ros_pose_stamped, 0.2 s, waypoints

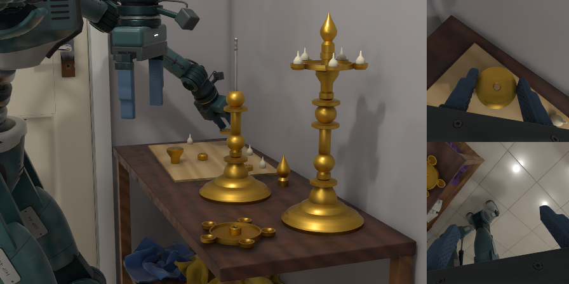R 301 -389 1020, 1 0 -100, -33 -94 0, 110. L 520 566 788, 51 39 -77, 62 -78 2, 54. Base. Camera 341 -1462 1199, 6 97 -22, 100 -7 0
right_pose: {position: {x: 0.3008, y: -0.3888, z: 1.0203}, orientation: {x: -0.986, y: 0.168, z: -0.002, w: 0.002}}
right_gripper: {position: 0.1100}
left_pose: {position: {x: 0.5198, y: 0.5664, z: 0.7881}, orientation: {x: -0.886, y: -0.314, z: -0.325, w: 0.106}}
left_gripper: {position: 0.0536}
base: {forward: 0.0000, left: 0.0000, turn_left: 0.000}

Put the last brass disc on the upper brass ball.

right_pose: {position: {x: 0.3006, y: -0.3889, z: 1.0200}, orientation: {x: -0.986, y: 0.168, z: -0.002, w: 0.002}}
left_pose: {position: {x: 0.5137, y: 0.5312, z: 0.8293}, orientation: {x: -0.897, y: -0.281, z: -0.328, w: 0.094}}
left_gripper: {position: 0.0453}
base: {forward: -0.0001, left: 0.0001, turn_left: 0.000}
